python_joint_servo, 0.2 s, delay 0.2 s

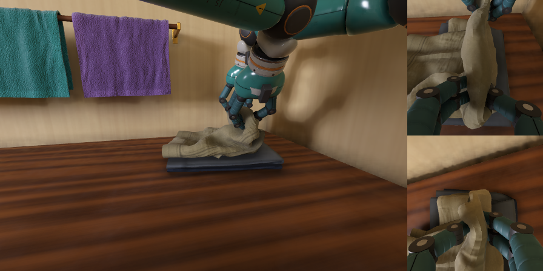R joints 101 58 -65 59 -101 72 -50, 734 -309 887, 38 1 -93, -24 -96 -11, 2, tips 0 -12 143, 12 8 146, -12 7 145. L joints 121 1 -81 61 -127 72 -10, 568 -259 890, 63 -18 -75, -25 -97 2, 2, tips 0 11 143, 12 -9 146, -12 -8 145. Torso joints 396. Base. Head -18 15. Camera 186 -29 970, 92 -30 -26, -31 -95 0
right.servo_j([1.759, 1.021, -1.135, 1.038, -1.757, 1.254, -0.881])
right.gripper.move(0.002)
right.move_thumb(0.000, -0.012, 0.143)
right.move_index(0.012, 0.008, 0.146)
right.move_middle(-0.012, 0.007, 0.145)
left.servo_j([2.107, 0.021, -1.418, 1.070, -2.210, 1.252, -0.166])
left.gripper.move(0.002)
left.move_thumb(0.000, 0.011, 0.143)
left.move_index(0.012, -0.009, 0.146)
left.move_middle(-0.012, -0.008, 0.145)
torso.move(0.396)
base.move(0.000, 0.000, 0.000)
head.move(-0.315, 0.262)

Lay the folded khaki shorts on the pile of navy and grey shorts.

right.servo_j([1.756, 1.022, -1.138, 1.030, -1.754, 1.260, -0.892])
right.gripper.move(0.000)
right.move_thumb(0.000, 0.008, 0.133)
right.move_index(0.012, -0.009, 0.137)
right.move_middle(-0.012, -0.008, 0.137)
left.servo_j([2.103, 0.006, -1.423, 1.055, -2.220, 1.242, -0.158])
left.gripper.move(0.000)
left.move_thumb(0.000, -0.008, 0.133)
left.move_index(0.012, 0.009, 0.137)
left.move_middle(-0.012, 0.007, 0.138)
